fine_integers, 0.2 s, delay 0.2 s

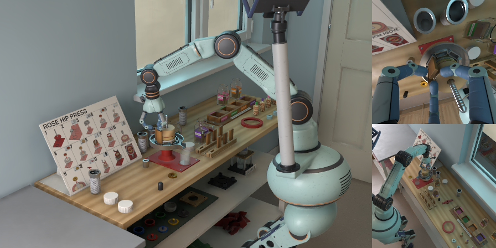R 507 238 148, -5 -9 -100, -72 -69 9, 27, tips 0 -22 132, 19 11 132, -18 10 131. Base. Camera -819 1816 1041, 55 -74 -39, -80 -60 1
50720,23777,14759,28029,-11891,-130,2715,0,-2237,13241,1859,1094,13209,-1796,1044,13145,0,0,0

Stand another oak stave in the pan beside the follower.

50190,22731,20912,29168,-8602,-151,2911,0,-2279,13235,1917,1109,13202,-1952,1115,13297,0,1,0
